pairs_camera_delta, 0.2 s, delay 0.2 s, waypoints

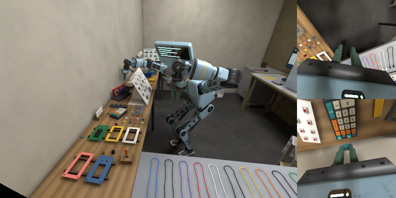R -296 -246 1649, -25 84 48, -12 47 -88, 17. L 173 -6 864, 2 88 47, 67 33 -66, 26. Base. Camera 645, -1 -89 -46

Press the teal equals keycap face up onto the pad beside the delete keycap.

R: position x=+0 y=+38 z=+26 rotation rx=+0.0 ry=+2.2 rz=+1.2 grip=-17 | L: position x=+0 y=+0 z=+1 | base forward=+0 left=-1 turn_left=+0.0
